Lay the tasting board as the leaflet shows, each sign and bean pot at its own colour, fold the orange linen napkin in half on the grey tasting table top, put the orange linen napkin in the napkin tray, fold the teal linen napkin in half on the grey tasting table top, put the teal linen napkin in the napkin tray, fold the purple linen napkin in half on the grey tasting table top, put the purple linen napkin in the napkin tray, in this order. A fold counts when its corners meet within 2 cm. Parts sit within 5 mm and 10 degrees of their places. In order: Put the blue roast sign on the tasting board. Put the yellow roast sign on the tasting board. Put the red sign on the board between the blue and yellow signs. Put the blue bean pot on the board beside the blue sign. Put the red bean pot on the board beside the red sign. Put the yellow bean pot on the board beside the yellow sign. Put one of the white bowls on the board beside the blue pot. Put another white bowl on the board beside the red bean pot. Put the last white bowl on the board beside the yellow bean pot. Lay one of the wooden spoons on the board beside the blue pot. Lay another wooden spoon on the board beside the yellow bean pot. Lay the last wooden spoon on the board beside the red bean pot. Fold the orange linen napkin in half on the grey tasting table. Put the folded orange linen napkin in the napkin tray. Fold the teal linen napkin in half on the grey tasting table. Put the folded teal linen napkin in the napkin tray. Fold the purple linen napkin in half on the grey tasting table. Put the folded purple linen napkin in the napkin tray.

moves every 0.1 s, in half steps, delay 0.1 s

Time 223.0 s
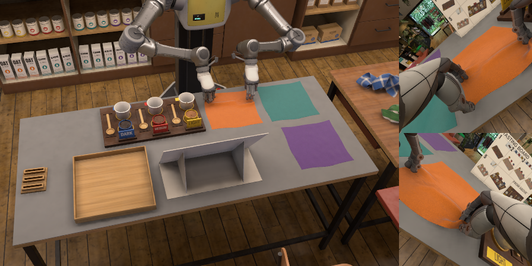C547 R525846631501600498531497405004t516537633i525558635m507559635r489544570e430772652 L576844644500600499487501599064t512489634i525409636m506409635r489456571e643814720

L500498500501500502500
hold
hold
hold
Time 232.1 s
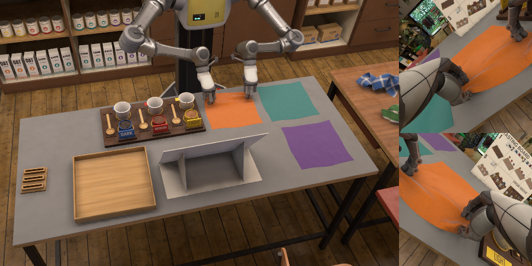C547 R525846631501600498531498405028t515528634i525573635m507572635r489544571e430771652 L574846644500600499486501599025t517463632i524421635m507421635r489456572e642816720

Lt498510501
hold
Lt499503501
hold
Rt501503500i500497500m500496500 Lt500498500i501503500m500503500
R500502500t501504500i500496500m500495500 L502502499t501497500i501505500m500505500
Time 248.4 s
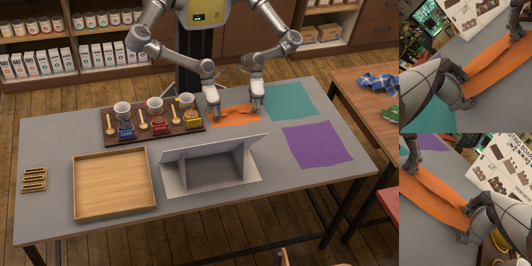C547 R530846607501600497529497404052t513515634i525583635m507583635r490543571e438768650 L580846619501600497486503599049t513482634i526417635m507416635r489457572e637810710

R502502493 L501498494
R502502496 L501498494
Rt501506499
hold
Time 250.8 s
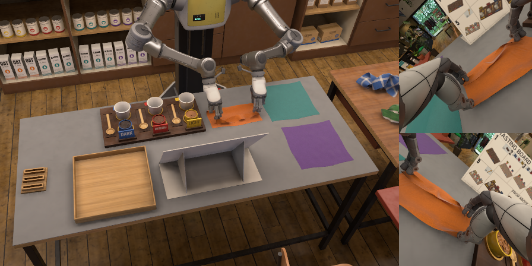C547 R531841602501600496528496404048t513519634i525583635m507583635r490543571e439766649 L581840615501600497486503599048t513482634i526417635m507417635r489457572e636807708

L500490503e499494496
L500498503500498500500e498500497
hold
hold
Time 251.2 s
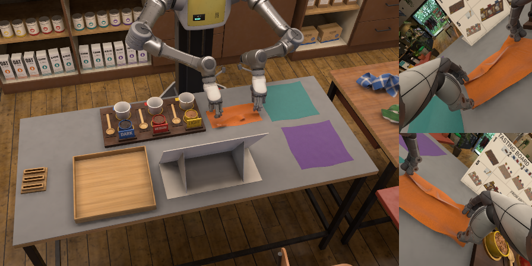C547 R531839602501600496528496404048t513519634i525583635m507583635r490543571e439764649 L581839615501600497485503599048t513482634i526417635m507417635r489457572e637805707

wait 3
R499502506503500500500 L498502507
R497506510 L497506512503500500500
R495508514506498501500 L496510515506500501500
R495510516507498502500 L496510515
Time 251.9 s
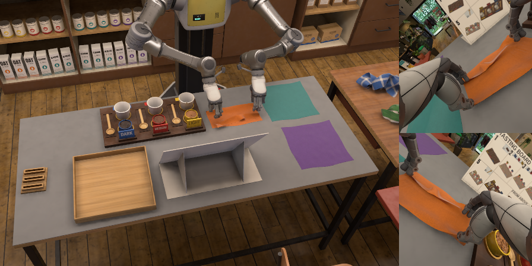C547 R531840603501600497529497404048t513519634i525583635m507583635r490543571e439764649 L581840616500600498485502599048t513482634i526417635m507417635r489457572e637806707

R496512515506500501500 L495512514503500500500
R498512511503500500500 L497512512504500502500
R499512508503500500500 L497512510
R499512506 L498510507
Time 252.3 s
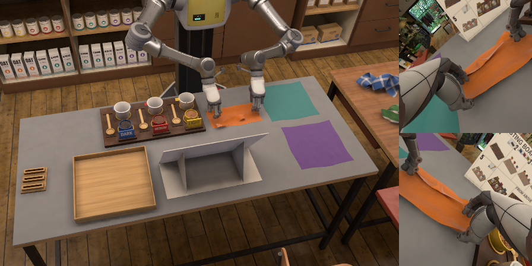C547 R530843606500600501529501404048t513519634i525583635m507583635r490543571e439765650 L580843619499600501485499599048t513482634i526417635m507417635r489457572e637807708

R498510504e506502498 L498510504
R500508503 L500508503
R500504503 L500506503
L500502503
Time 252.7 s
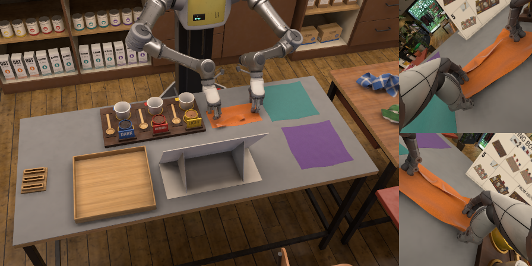C547 R530845606500600502529502404048t513519634i525583635m507583635r490543571e439766649 L580845619499600501485499599048t513482634i526417635m507417635r489457572e637808709

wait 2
Rm500500501
hold
R499500506 L499498506
R497500510 L497498510
R497500512 L498498511
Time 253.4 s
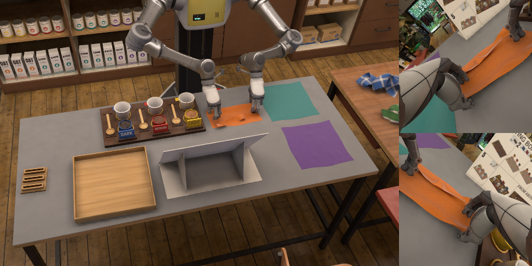C547 R530845607500600501529501404048t513519634i525583635m507584636r490543571e439766649 L580846620499600501485499599048t513482634i526417635m507417635r489457572e637809709

R497500512m501499500 L498498511
R497500512 L498498511502500499500
R498500511 L498498511
R498500511m500499500 L496498511
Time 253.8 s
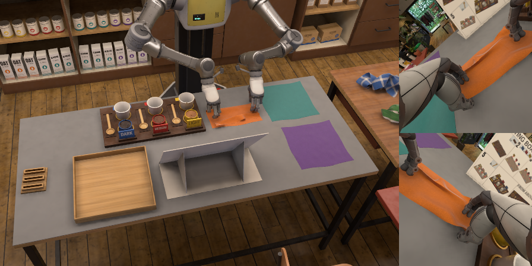C547 R530845609500600501529501404048t513519634i525583635m507584636r490543571e438766650 L579846622500600501485498599048t513482634i526417635m507417635r489457572e637809710

R497500512 L496498511
R497500512 L498498511
R497500510m499499500 L500498510
hold
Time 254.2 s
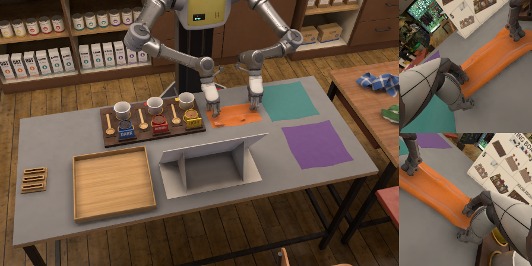C547 R529845611500600501529501404048t513519634i525583635m507583636r490543571e437766650 L579846624500600502485498599048t513482634i526417635m507417635r489457572e638810710

hold
Rm500499500 L498498501
R498500504 L498494501
Rm500499500 L498488501
R499500506 L500482500
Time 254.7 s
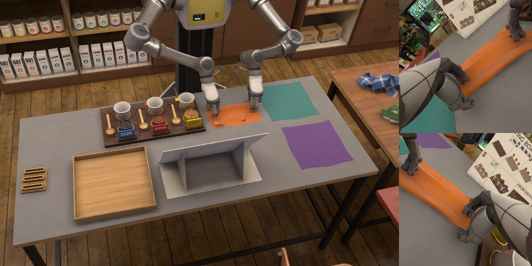C547 R529846611500600502529502404048t513519634i525583635m507583635r490543571e437766650 L579845624500600502485498599048t513482634i526417635m507417635r489457572e638810711

R499500506 L500480497
R499500506 L501482492
L504486485
R498500504 L506492478
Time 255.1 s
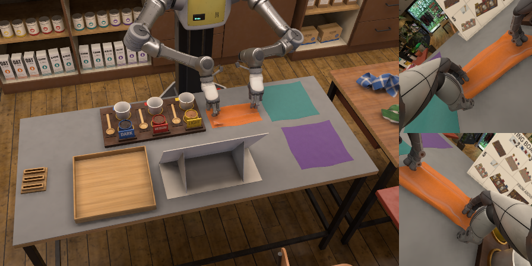C547 R529846612500600502529502404048t513519634i525583635m507583635r490543571e437766650 L579842623500600502485498599048t513482634i526417635m507417635r489457572e638808709

R499500506 L507494475
R499500506 L505494474
L505496474
R498500504 L505502479
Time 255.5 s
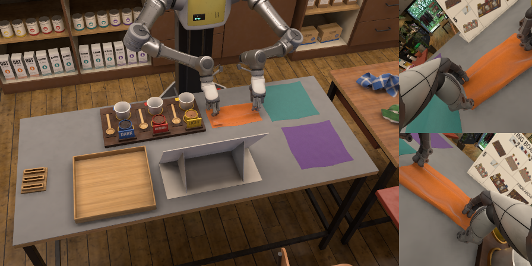C547 R529846612500600501529501404048t513519634i525583635m507583635r490543571e437767650 L580841617500600502485498599048t513482634i526417635m507417635r489457572e636806707

R499500506 L504508485
R499500506 L504510492
R499500506 L502512496
L500512500
